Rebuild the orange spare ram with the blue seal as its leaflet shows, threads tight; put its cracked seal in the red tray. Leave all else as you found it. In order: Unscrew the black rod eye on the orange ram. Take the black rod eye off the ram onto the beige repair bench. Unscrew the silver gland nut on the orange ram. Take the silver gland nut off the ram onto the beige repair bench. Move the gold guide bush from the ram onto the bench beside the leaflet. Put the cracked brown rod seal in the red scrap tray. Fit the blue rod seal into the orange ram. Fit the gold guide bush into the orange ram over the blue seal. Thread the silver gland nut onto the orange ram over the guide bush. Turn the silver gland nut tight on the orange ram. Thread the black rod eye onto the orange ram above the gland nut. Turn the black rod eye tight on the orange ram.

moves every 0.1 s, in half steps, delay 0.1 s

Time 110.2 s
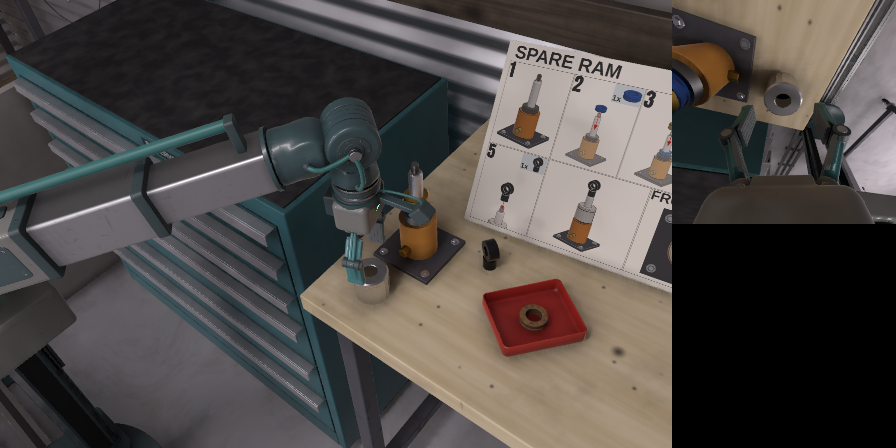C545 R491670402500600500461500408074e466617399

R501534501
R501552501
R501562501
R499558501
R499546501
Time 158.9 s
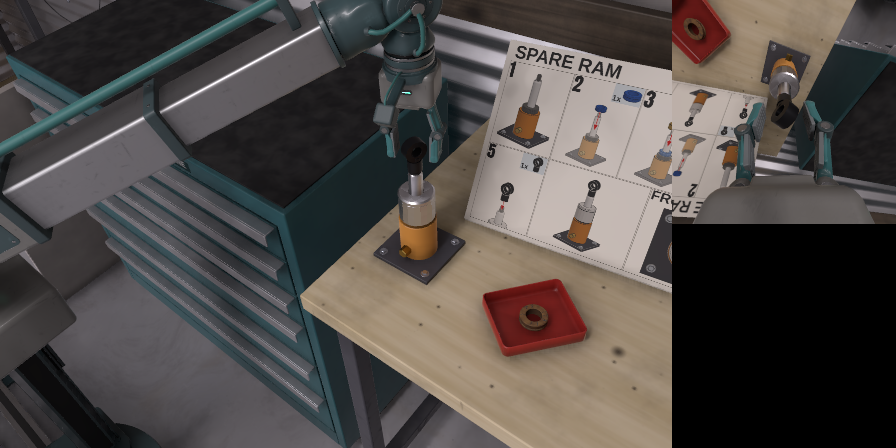C545 R511636422500600500403500526049e488586416

R500500500500384500500
R500500500500420500500
R500500500500454500500
hold
hold
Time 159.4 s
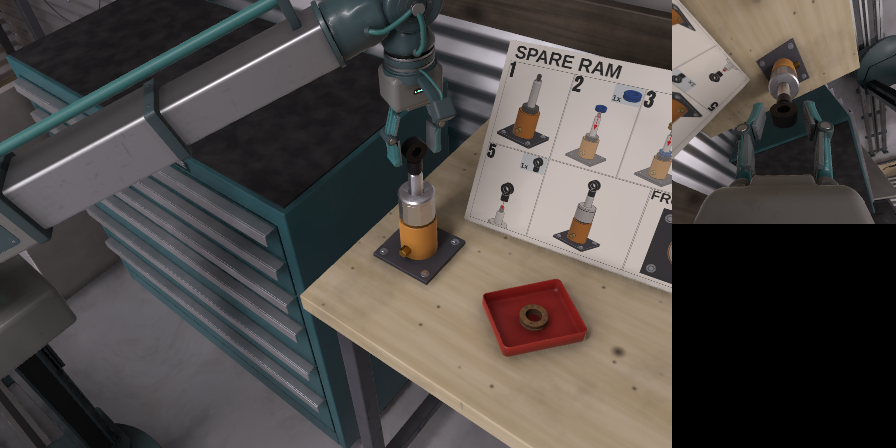C545 R511636422500600500408500462049e488586416

R500500500500498500460
R500500500500500500460
R500500500500500500460
R500500500500500500460
R500500500500500500467
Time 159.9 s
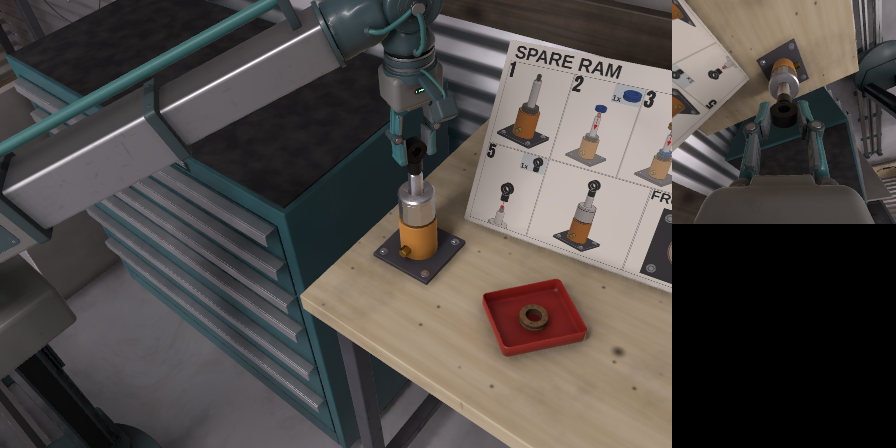C545 R511636422500600500408500460033e488586416

hold
hold
hold
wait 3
R500500500500546500500
R500500500500594500500
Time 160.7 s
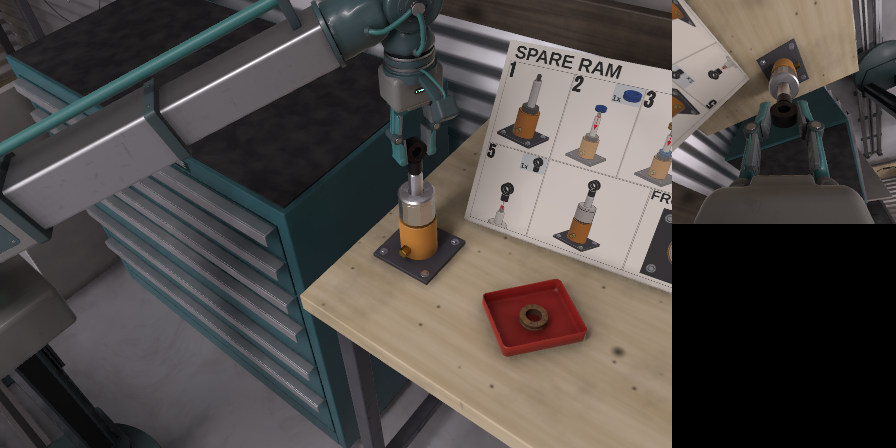C545 R511636422500600500408500460033e488586416

R500500500500630500500
R500500500500644500500
R500500500500648500500
R500500500500650500500
R501500501500652500500
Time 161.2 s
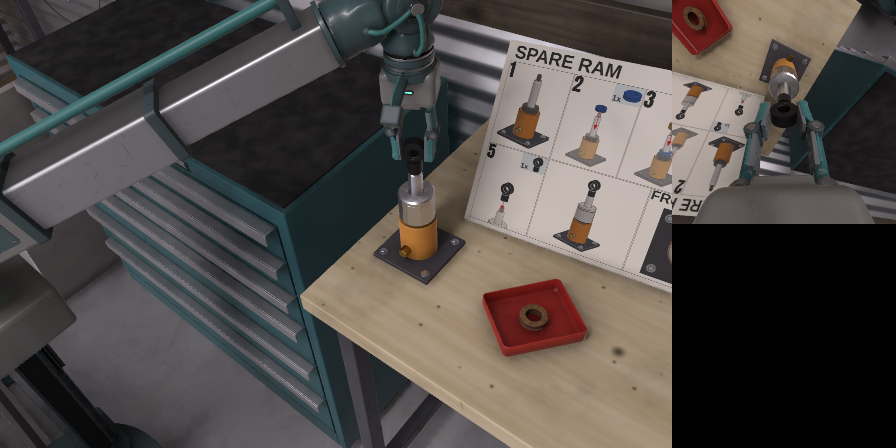C545 R511636422500600500407500537033e488586416

R501500501500652500500
R501500501500652500500
R503500500500650500500
R501500499500650500500
R501500499500652500500
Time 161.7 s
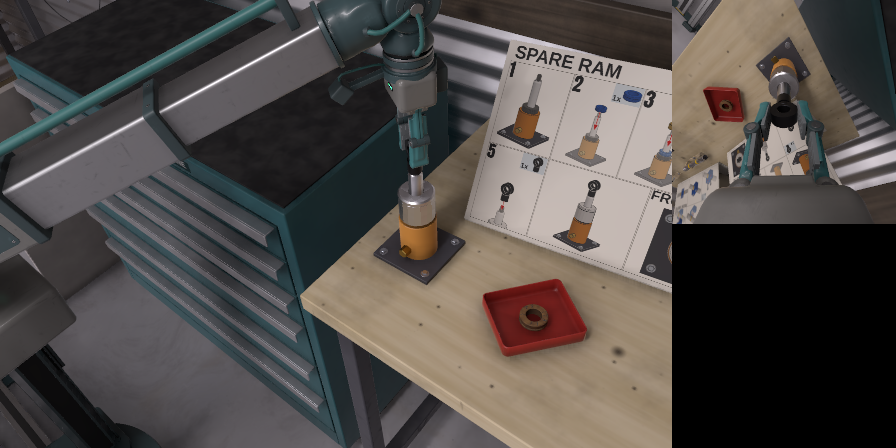C545 R511636422500600500486500599033e488586416

R501500499500652500500
R501500499500652500500
R501500499500652500500
R501500499500652500500
R501500499500652500500
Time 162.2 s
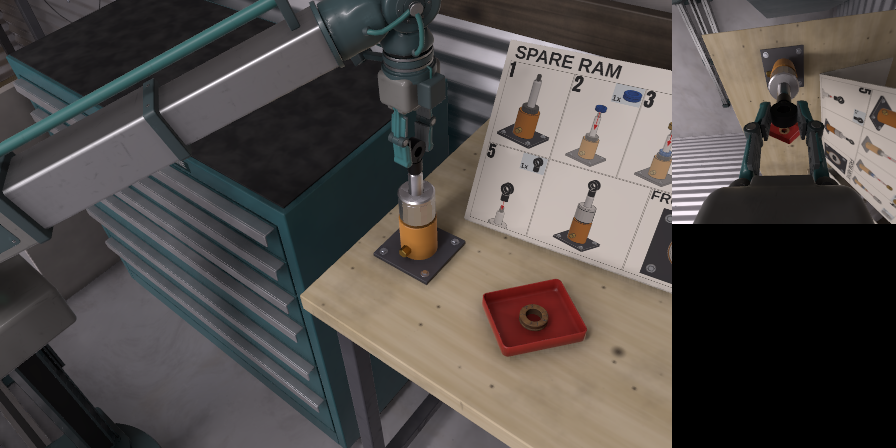C545 R511636422500600500579500562033e488586417

R501500499500650500500
R501500499500650500500
R500500497500652500500
R500500497500652500500
R500500497500646500500
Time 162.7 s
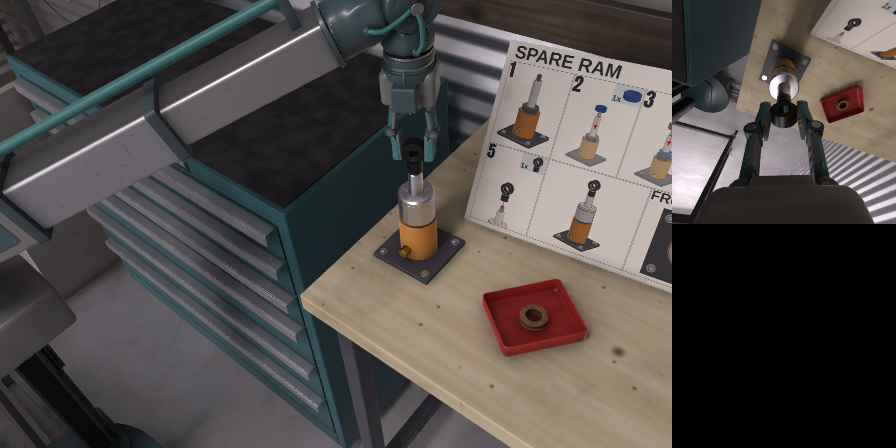C545 R511636422500600500593500463033e488586417

R500500497500616500500
R499500499500582500516
R499500499500546500500
hold
hold
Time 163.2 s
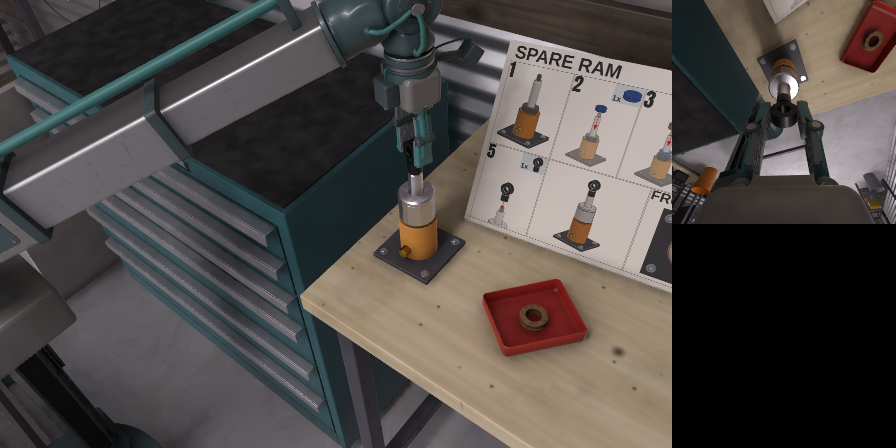C545 R511636422500600500543500410033e488586417

hold
hold
R500500500500492500500
R500500500500454500500
R500500500500408500500
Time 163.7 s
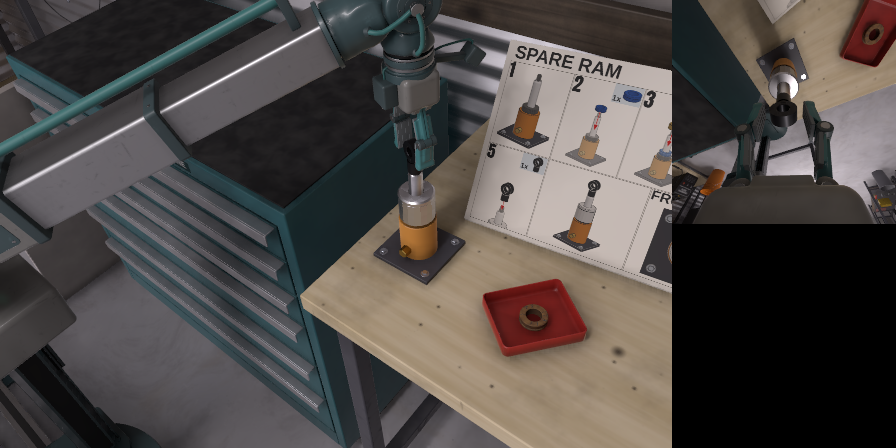C545 R511636422500600500541500409049e488586417

R500500500500374500500
R500500500500358500500
R500500500500352500500
R500500500500350500500
R500500500500350500500
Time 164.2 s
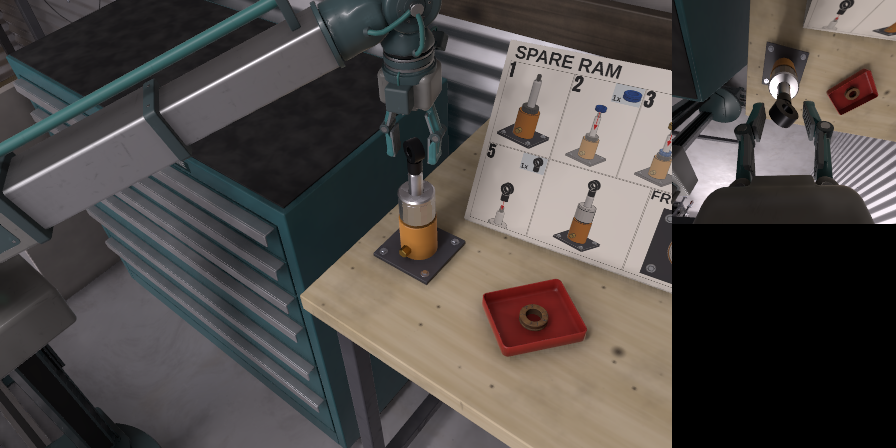C545 R511636422500600500593500464049e488586417

R500500500500350500500
R500500500500350500500
R500500500500348500500
R500500500500348500500
R500500500500348500500
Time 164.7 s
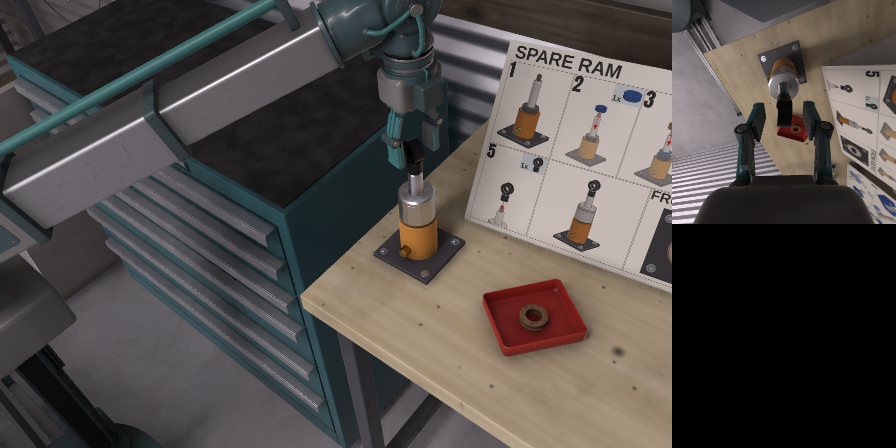C545 R511636422500600500578500563049e488586416

R500500500500350500500
R500500500500350500500
R500500500500350500500
R500500500500348500500
R500500500500348500500
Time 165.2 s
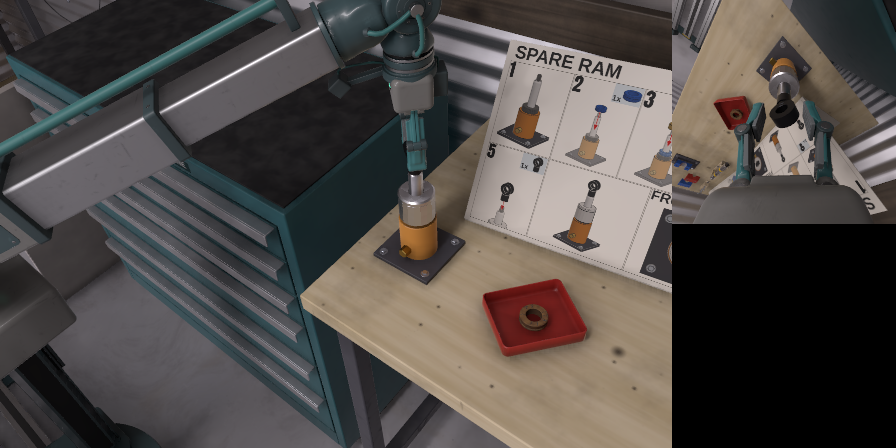C545 R511636422500600500485500599049e488586416

R500500500500348500500
R500500500499350499500
R500500500499350499500
R500500500500350500500
R500500500500354500500
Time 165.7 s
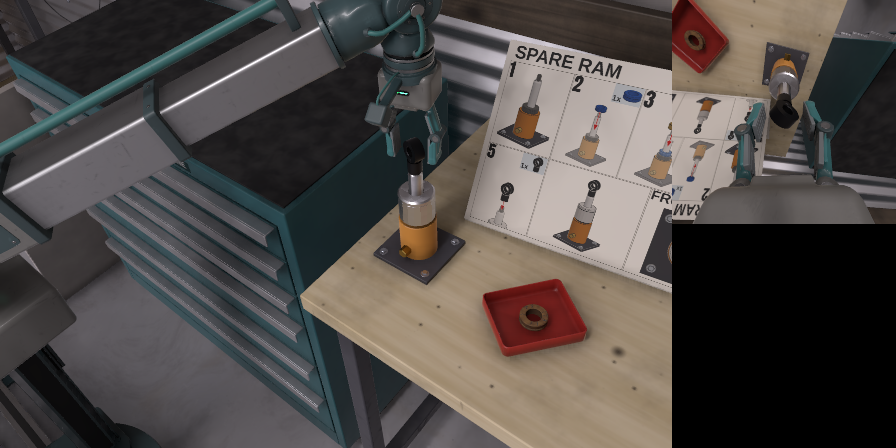C545 R511636422500600500407500536049e488586416

R500500500500382500500
R500500500500418500500
R500500500500454500500
hold
hold
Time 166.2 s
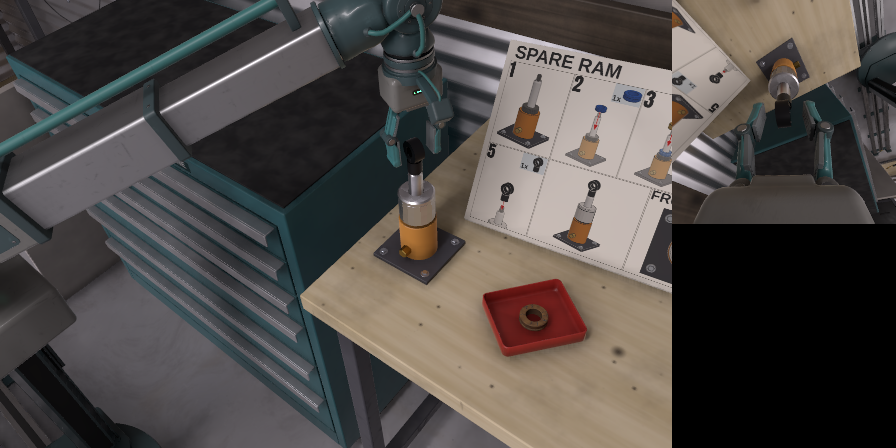C545 R511636422500600500407500463049e488586416

R500500500500498500460
R500500500500500500460
R500500500500500500460
R500500500500500500460
R500500500500500500470
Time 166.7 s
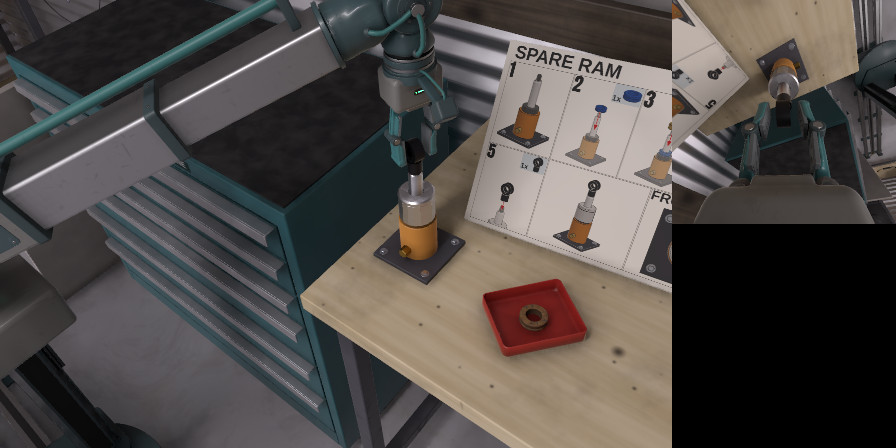C545 R511636422500600500408500460030e488586416

hold
R500500500
hold
hold
hold
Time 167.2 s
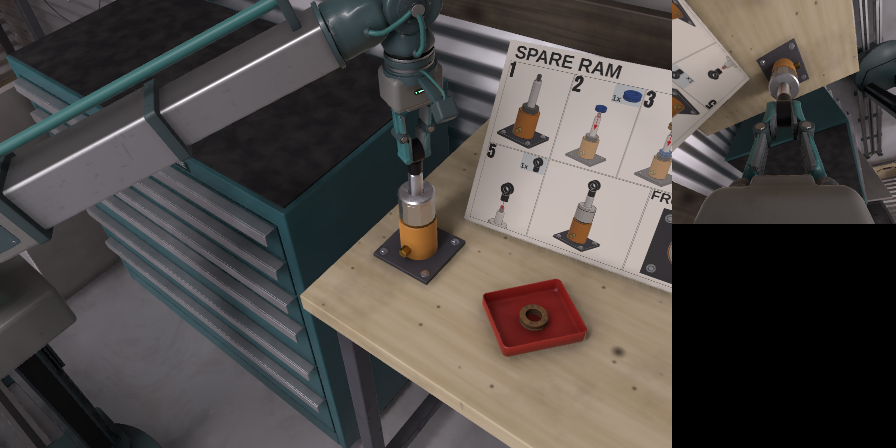C545 R511636422500600500408500460016e488586416

R500500500500548500500
R500500500500594500500
R500500500500630500500
R500500500500642500500
R500500500500648500500
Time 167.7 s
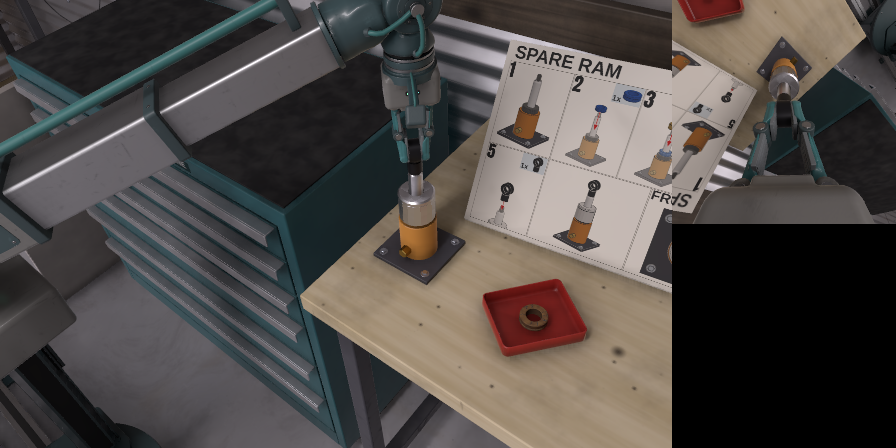C545 R511636422500600500400500507016e488586416

R500500500500650500500
R500500500500652500500
R500500500500652500500
R500500500500652500500
R501500499500652500500
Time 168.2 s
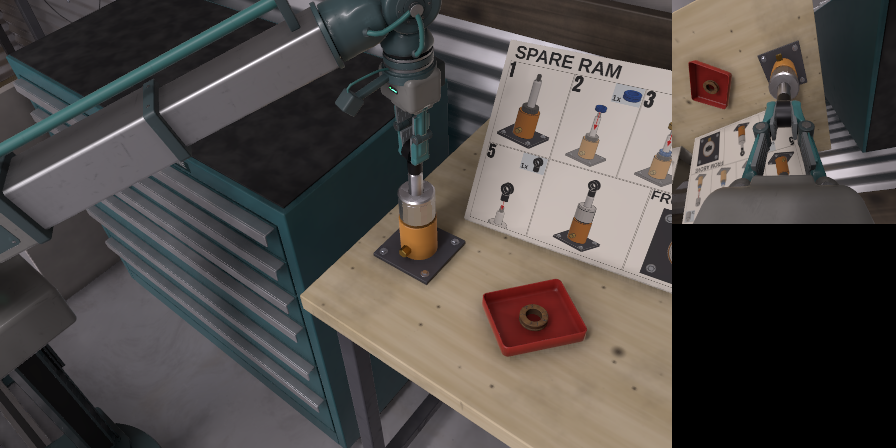C545 R511636422500600500456500590016e488587416

R501500499500650500500
R501500499500650500500
R501500499500652500500
R501500499500652500500
R501500499500652500500
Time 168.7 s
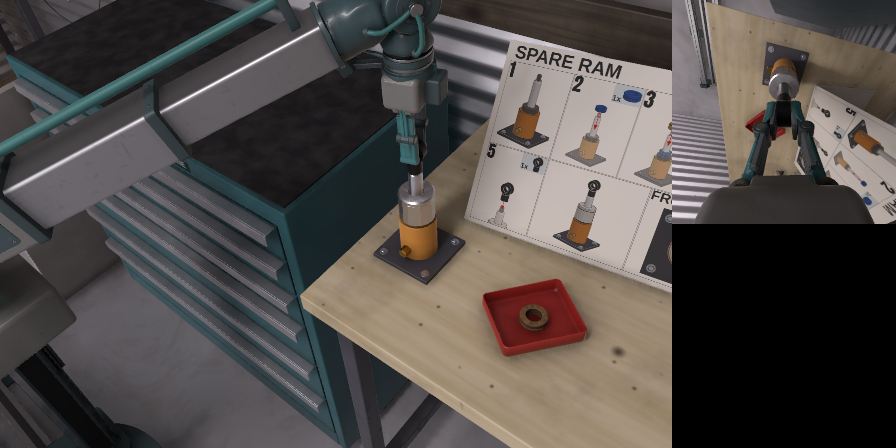C545 R511636422500600500555500583016e488587417

R501500499500652500500
R501500499500652500500
R501500499500652500500
R501500499500652500500
R500500497500650500500
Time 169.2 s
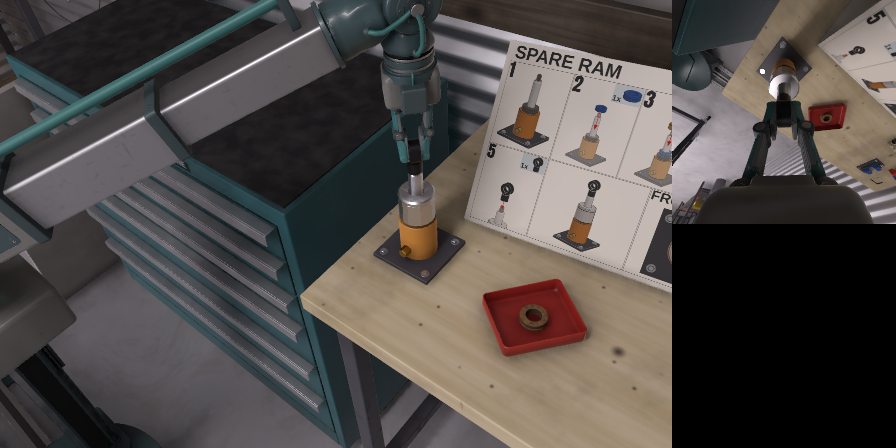C545 R511637422500600500600500493016e488587417

R500500497500650500500
R500500497500646500500
R500500497500618500500
R499500499500582500533
R499500499500546500500
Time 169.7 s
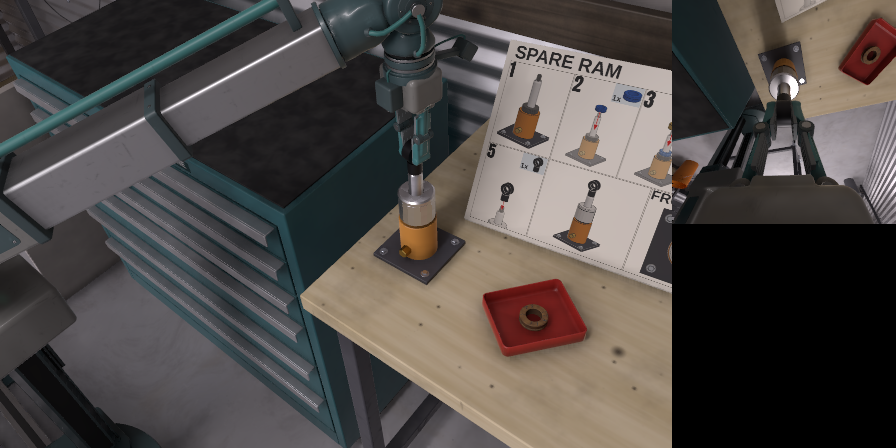C545 R511637422500600500552500415016e488587417

hold
hold
hold
hold
R500500500500492500500
